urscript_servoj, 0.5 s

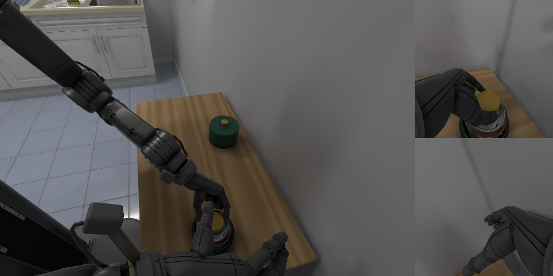R joints -2 7 0 123 23 -47 58, 533 -148 283, 54 74 -40, 83 -55 10, 81, tips 13 -10 103, 18 89 104, 3 90 105, -11 90 102, -24 88 86. L joints 20 12 -49 85 7 -36 77, 516 -67 90, 9 -70 -71, -99 -13 0, 24, tips 13 -14 104, 13 -63 105, 6 -38 53, -9 -35 47, -18 -35 43. Torso joints 856. Camera 471 -239 543, 8 69 -72, 100 -9 3
servoj([-0.0309, 0.1189, -0.0040, 2.1425, 0.3966, -0.8211, 1.0057]) # right
rq_move(0) # right
set_thumb([0.013, -0.010, 0.103]) # right
set_index([0.018, 0.089, 0.104]) # right
set_middle([0.003, 0.090, 0.105]) # right
set_ring([-0.011, 0.090, 0.102]) # right
set_little([-0.024, 0.088, 0.086]) # right
servoj([0.3466, 0.2144, -0.8615, 1.4897, 0.1300, -0.6218, 1.3522]) # left
rq_move(179) # left
set_thumb([0.013, -0.014, 0.104]) # left
set_index([0.013, -0.063, 0.105]) # left
set_middle([0.006, -0.038, 0.053]) # left
set_ring([-0.009, -0.035, 0.047]) # left
set_little([-0.018, -0.035, 0.043]) # left
set_torso([0.856])

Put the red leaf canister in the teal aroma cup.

servoj([-0.0313, 0.1192, -0.0041, 2.1420, 0.3970, -0.8202, 1.0054]) # right
servoj([0.3440, 0.2164, -0.8609, 1.4840, 0.1295, -0.6139, 1.3515]) # left
rq_move(170) # left
set_thumb([0.013, -0.012, 0.104]) # left
set_index([0.013, -0.066, 0.105]) # left
set_middle([0.006, -0.038, 0.054]) # left
set_little([-0.018, -0.035, 0.042]) # left
